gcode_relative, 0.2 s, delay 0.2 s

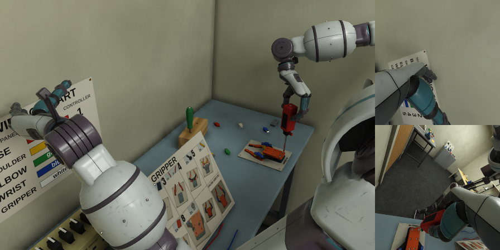R 338 -504 220, 10 20 -97, -91 42 -1, 35, tips 27 29 154, 29 86 154, 5 83 154. L 781 247 497, 64 -77 9, -72 -55 43, 119, tips 21 14 152, 30 -130 154, 6 -130 154. Base. Camera 83 677 868, 45 -72 -52, -85 -53 0

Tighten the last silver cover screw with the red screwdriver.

T1 G91 G1 X-1.1 Y1.3 Z10.1 A0.0 B0.0 C-0.5 S19.9
T1 M100 (thumb) -1.4 -0.1 0.1
